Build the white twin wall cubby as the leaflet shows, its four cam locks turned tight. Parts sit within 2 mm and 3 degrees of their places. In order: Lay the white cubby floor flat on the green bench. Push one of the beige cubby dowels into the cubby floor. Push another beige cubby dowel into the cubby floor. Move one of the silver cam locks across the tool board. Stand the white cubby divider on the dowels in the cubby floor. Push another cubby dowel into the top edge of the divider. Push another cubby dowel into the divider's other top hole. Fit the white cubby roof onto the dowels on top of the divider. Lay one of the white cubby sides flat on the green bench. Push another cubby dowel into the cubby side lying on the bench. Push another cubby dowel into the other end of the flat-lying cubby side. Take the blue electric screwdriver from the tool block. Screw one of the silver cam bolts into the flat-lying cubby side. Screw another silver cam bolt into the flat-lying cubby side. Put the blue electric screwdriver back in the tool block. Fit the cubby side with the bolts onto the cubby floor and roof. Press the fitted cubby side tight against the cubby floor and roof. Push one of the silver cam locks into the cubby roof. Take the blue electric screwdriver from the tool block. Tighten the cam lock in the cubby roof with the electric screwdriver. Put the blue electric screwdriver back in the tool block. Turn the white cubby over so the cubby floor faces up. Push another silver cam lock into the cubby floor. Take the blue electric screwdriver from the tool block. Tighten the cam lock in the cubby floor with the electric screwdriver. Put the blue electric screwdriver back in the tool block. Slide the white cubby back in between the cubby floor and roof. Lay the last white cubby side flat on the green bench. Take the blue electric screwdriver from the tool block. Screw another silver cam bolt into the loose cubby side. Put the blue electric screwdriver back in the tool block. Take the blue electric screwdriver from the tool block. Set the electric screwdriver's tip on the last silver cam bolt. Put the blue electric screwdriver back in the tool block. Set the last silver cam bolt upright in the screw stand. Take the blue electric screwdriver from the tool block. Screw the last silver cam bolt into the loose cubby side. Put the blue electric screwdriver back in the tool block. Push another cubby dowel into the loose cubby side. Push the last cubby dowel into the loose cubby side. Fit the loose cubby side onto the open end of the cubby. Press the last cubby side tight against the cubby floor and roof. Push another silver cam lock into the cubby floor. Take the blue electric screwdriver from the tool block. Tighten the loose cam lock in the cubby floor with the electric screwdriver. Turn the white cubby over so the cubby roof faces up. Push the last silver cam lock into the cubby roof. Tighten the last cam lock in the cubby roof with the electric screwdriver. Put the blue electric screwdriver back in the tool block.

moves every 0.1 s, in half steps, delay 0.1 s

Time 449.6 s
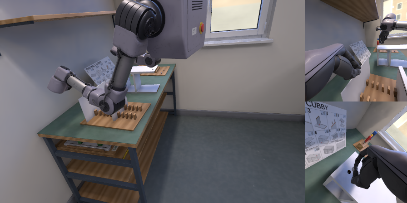C528 R430593601499600502499498600003t516533608i522556610m505545565r488542558l472539552e491566523 L383589491536575556540542418000t514462623i520452625m505450624r489449622l463412609e445579410

R501524507 Li500498500
R501524507
R501516503 Li500497500
Li500497500
